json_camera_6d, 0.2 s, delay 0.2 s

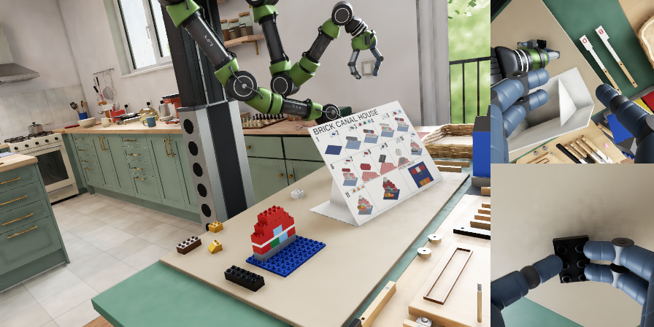R 412 21 1372, 17 95 25, -99 16 5, 18, tips 0 -17 129, 12 18 130, -12 18 131. L 454 -337 1327, 17 95 25, 98 -17 1, 46, tips 0 32 146, 12 -30 146, -12 -31 147. Base. Camera 467, -17 -95 -25
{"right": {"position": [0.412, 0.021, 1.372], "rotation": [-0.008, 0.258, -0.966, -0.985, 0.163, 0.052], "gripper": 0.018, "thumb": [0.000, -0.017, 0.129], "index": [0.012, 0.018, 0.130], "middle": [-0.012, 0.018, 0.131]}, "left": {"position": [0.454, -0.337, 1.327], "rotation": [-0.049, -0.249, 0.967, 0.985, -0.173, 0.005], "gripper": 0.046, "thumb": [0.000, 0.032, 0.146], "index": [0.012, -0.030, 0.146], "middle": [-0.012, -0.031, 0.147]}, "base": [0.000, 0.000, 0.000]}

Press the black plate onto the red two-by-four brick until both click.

{"right": {"position": [0.329, 0.004, 1.300], "rotation": [-0.272, 0.296, -0.916, -0.948, 0.080, 0.308], "gripper": 0.003, "thumb": [0.000, -0.007, 0.124], "index": [0.012, 0.011, 0.128], "middle": [-0.012, 0.011, 0.127]}, "left": {"position": [0.452, -0.337, 1.326], "rotation": [-0.049, -0.250, 0.967, 0.985, -0.175, 0.005], "gripper": 0.046, "thumb": [0.000, 0.032, 0.146], "index": [0.012, -0.030, 0.146], "middle": [-0.012, -0.031, 0.147]}, "base": [0.000, 0.000, 0.000]}
